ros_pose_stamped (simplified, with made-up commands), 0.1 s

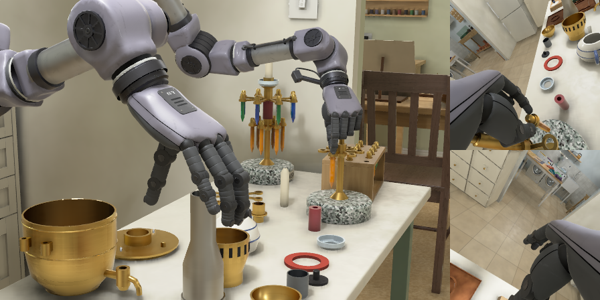R 600 -440 270, 0 0 -100, 100 0 0, 96, tips 15 -12 123, 26 105 124, 5 106 125, -16 106 122, -40 102 103. L 492 367 172, 0 0 -100, -61 79 0, 6, tips 14 -32 124, 22 -62 126, 5 -45 62, -12 -43 56, -28 -40 51. Base. Camera 989 -1107 506, -45 86 -22, 88 47 1
right_pose: {position: {x: 0.6000, y: -0.4402, z: 0.2703}, orientation: {x: 0.707, y: 0.707, z: 0.000, w: 0.000}}
right_gripper: {position: 0.0960}
right_thumb: {thumb_x: 0.0150, thumb_y: -0.0120, thumb_z: 0.1231}
right_index: {index_x: 0.0259, index_y: 0.1054, index_z: 0.1244}
right_middle: {middle_x: 0.0050, middle_y: 0.1063, middle_z: 0.1253}
right_ring: {ring_x: -0.0161, ring_y: 0.1062, ring_z: 0.1217}
right_little: {little_x: -0.0397, little_y: 0.1020, little_z: 0.1032}
left_pose: {position: {x: 0.4925, y: 0.3673, z: 0.1718}, orientation: {x: -0.325, y: 0.946, z: 0.002, w: 0.000}}
left_gripper: {position: 0.0065}
left_thumb: {thumb_x: 0.0142, thumb_y: -0.0318, thumb_z: 0.1244}
left_index: {index_x: 0.0217, index_y: -0.0617, index_z: 0.1257}
left_middle: {middle_x: 0.0050, middle_y: -0.0449, middle_z: 0.0623}
left_ring: {ring_x: -0.0118, ring_y: -0.0434, ring_z: 0.0560}
left_little: {little_x: -0.0277, little_y: -0.0400, little_z: 0.0513}
base: {forward: 0.0000, left: 0.0000, turn_left: 0.000}

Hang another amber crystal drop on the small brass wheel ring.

left_pose: {position: {x: 0.4925, y: 0.3673, z: 0.1728}, orientation: {x: -0.325, y: 0.946, z: 0.002, w: 0.000}}
left_gripper: {position: 0.0069}
left_thumb: {thumb_x: 0.0152, thumb_y: -0.0308, thumb_z: 0.1244}
left_index: {index_x: 0.0215, index_y: -0.0620, index_z: 0.1257}
left_middle: {middle_x: 0.0050, middle_y: -0.0428, middle_z: 0.0693}
left_ring: {ring_x: -0.0118, ring_y: -0.0424, ring_z: 0.0610}
left_little: {little_x: -0.0267, little_y: -0.0380, little_z: 0.0563}
